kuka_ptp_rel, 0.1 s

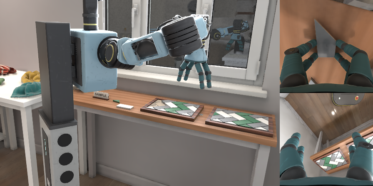R joints -11 106 28 126 113 -94 -48, 353 -311 275, 0 0 -100, 0 100 0, 112, tips 19 -66 131, 19 66 131, -19 66 131, -19 -66 131. L joints 91 109 -116 84 -88 65 19, 248 646 21, 0 0 -100, 73 68 0, 40, tips 19 28 130, 19 -28 131, -19 -28 131, -19 28 131. Torso joints 694. Base. Camera -346 -1018 506, 51 81 -28, 85 -53 3

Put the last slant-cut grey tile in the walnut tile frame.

L: PTP_REL {A1 -0.29, A2 0.81, A3 2.39, A4 3.14, A5 -0.86, A6 2.36, A7 3.47}
L: GRIP(24.5)
